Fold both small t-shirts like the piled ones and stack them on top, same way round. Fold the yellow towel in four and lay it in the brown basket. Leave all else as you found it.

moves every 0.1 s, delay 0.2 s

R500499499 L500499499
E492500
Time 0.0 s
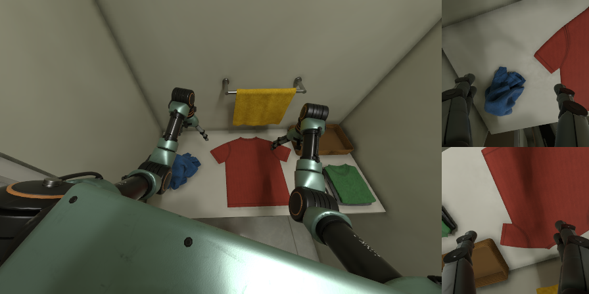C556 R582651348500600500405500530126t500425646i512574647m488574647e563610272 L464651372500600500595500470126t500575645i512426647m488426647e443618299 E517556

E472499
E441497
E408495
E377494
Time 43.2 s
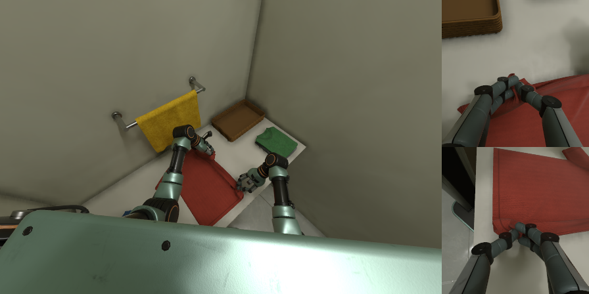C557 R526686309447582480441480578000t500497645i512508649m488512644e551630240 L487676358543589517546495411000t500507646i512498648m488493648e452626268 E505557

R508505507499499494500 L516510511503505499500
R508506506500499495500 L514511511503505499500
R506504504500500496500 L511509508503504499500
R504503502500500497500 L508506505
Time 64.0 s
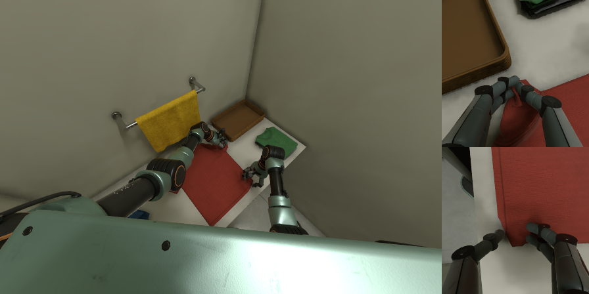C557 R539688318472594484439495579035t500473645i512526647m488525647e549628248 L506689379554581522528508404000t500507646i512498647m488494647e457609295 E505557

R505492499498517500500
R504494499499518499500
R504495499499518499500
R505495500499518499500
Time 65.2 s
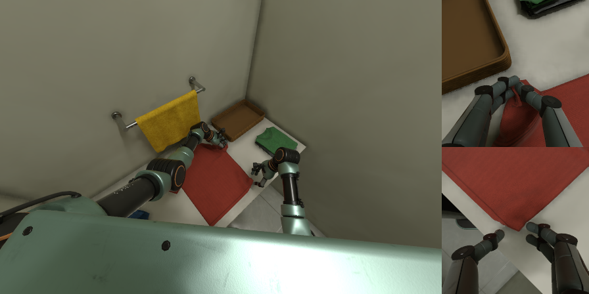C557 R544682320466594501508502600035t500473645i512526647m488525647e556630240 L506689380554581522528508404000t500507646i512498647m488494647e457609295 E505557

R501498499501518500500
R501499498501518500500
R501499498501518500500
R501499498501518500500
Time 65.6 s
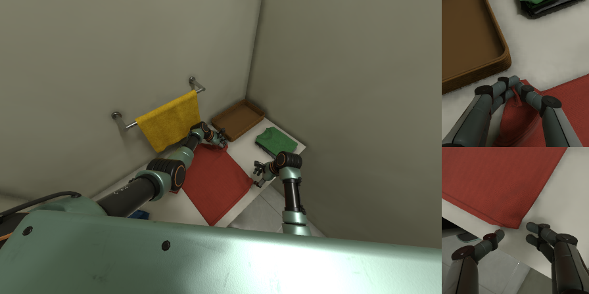C557 R545681320468594510535502594035t500473645i512526647m488525647e556631235 L506689380554581522528508404000t500507646i512498647m488494647e457609295 E505557

R501499499501518500500
R501500498501518500500
R501499498501517500500
R500499498501517500500
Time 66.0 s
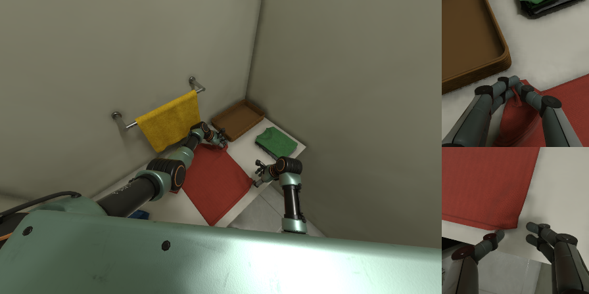C557 R546681320472594519558501582035t500473645i512526647m488525647e554631230 L506689380554581522528508404000t500507646i512498647m488494647e457609295 E505557

R500499499501514499500
R500500499500510500500
R500499499500505500500
hold
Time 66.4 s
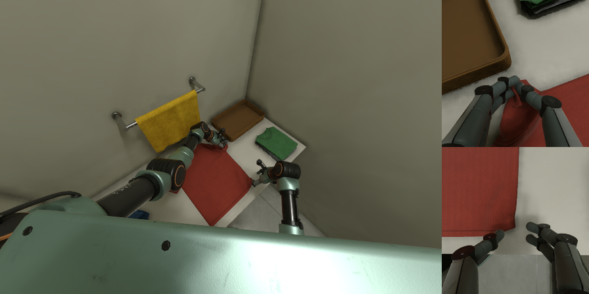C557 R546681320477594526574500567035t500473645i512526647m488525647e551630226 L506689380554581522528508404000t500507646i512498647m488494647e457609295 E505557

hold
hold
hold
hold
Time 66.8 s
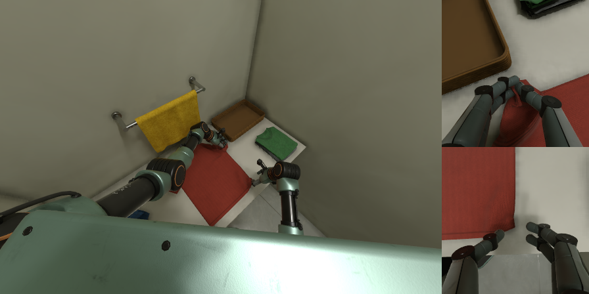C557 R546681320478594526576500565035t500473645i512526647m488525647e550630225 L506689380554581522528508404000t500507646i512498647m488494647e457609295 E505557

hold
hold
hold
Ri500499500m500499500
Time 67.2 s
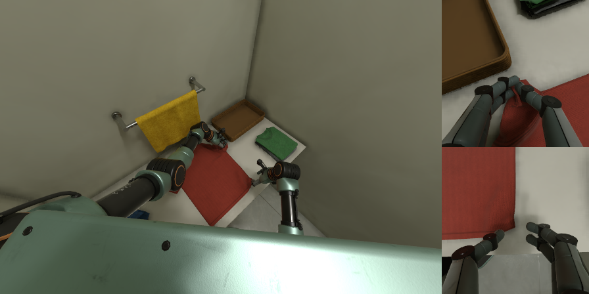C557 R546681320477594526576500565035t500473645i512526647m488525647e550630225 L506689380554581522528508404000t500507646i512498647m488494647e457609295 E505557

R498501499502498500500t500502500i500498500m500498500
R495503499503495499500t500507498i500494498m500494498
R492506499504491499500t500502500i500498500m500498500
R490507499506489499500t500507498i500494498m500494498
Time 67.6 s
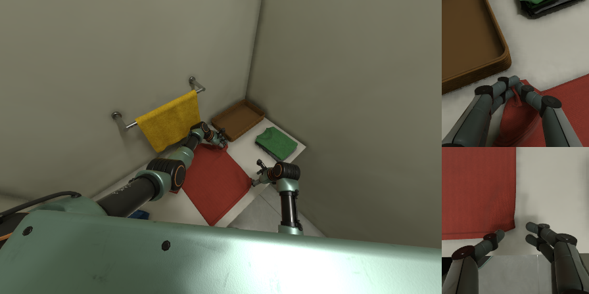C557 R546682320477593527575499567033t500474645i512525647m488524647e550630225 L506689380554581522528508404000t500507646i512498647m488494647e457609295 E505557

R490508499506489500500t500499501i500501501m500501501
R490508499506489500500
R489508499507489499500m500503501
R489509499506489499500
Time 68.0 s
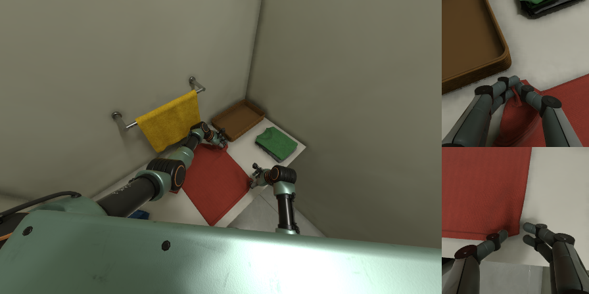C557 R542685320474592530564493577025t500479644i512521646m488521646e548630223 L506689380554581522528508404000t500507646i512498647m488494647e457609295 E505557

R491511497504493500500t500499500
R495512496502497500500
R496511496
R497507497
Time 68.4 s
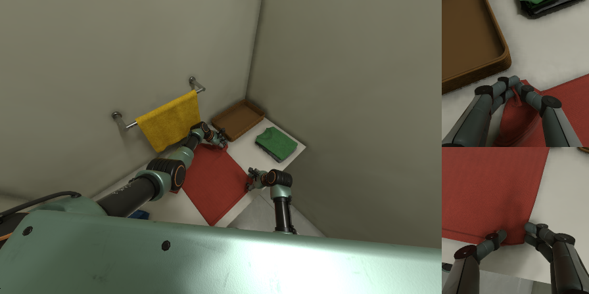C557 R538689319471590533554487583029t500476645i512523647m488523647e546629222 L506689380554581522528508404000t500507646i512498647m488494647e457609295 E505557

hold
hold
R500500499
hold
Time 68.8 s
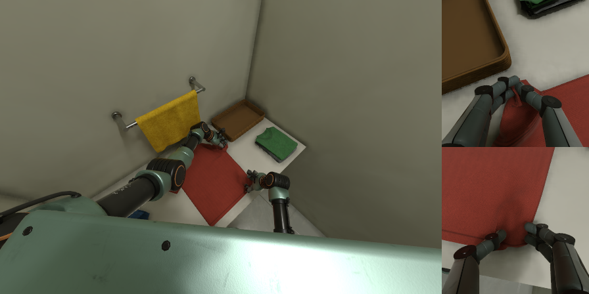C557 R537692319471590533554487583030t500476645i512523647m488523647e545629221 L506689380554581522528508404000t500507646i512498647m488494647e457609295 E505557

hold
hold
hold
R499500500
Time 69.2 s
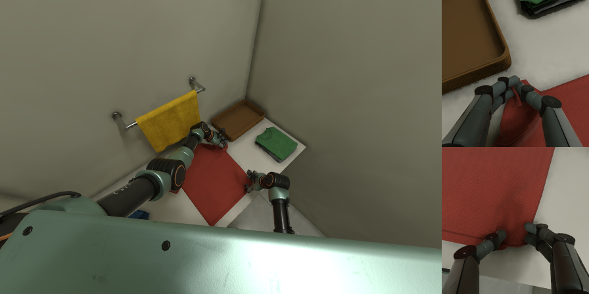C557 R537692319471590533554487583030t500476645i512523647m488523647e545629221 L506689380554581522528508404000t500507646i512498647m488494647e457609295 E505557

R499501500
R499501500
R499501500
hold
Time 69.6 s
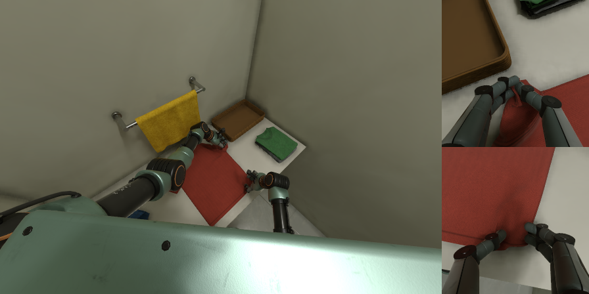C557 R537693319471590533554487583029t500476645i512523647m488523647e545629221 L506689380554581522528508404000t500507646i512498647m488494647e457609295 E505557

Rt500499501
R500501499 L500499499
hold
hold
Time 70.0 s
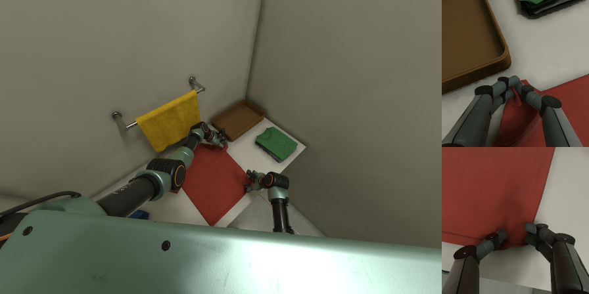C557 R537693319471590533554487583029t500477645i512523647m488523647e545629221 L506689380554581522528508404000t500507646i512498647m488494647e457609296 E505557

Rt500504500i500495500m500495500
R500502500t500505500
Ri500495500
R500501500t500504500i500495500m500495500
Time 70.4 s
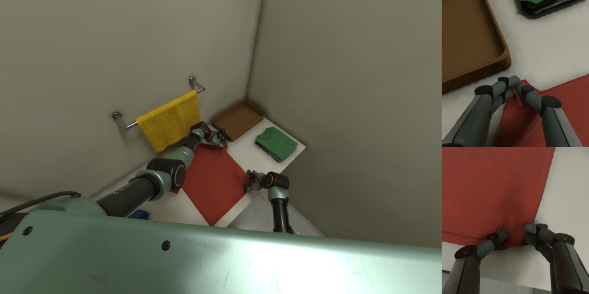C557 R537693319470590533554487583026t500478645i512521647m488521647e545629221 L506689380554581522528508404000t500507646i512498647m488494647e457609296 E505557

Rt500504500i500495500m500495500
Rt500504500i500495500m500495500
R499502499t500504501i500495500m500495500
Rt500504501i500495500m500495500
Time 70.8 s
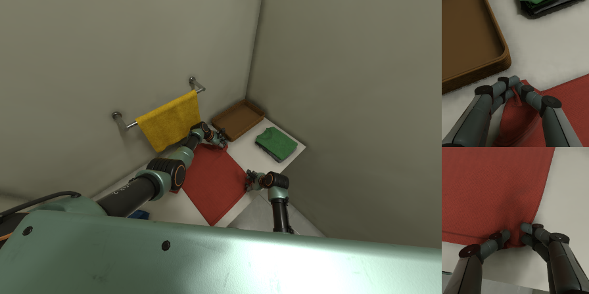C557 R537693319471590533554487583015t500484645i512515647m488517647e545629221 L506689380554581522528508404000t500507646i512498647m488494647e457609296 E505557

R499502498t500504500i500495500m500495500
Rt500506500i500494500m500494500
Rt500506500i500494500
Ri500494500m500493500
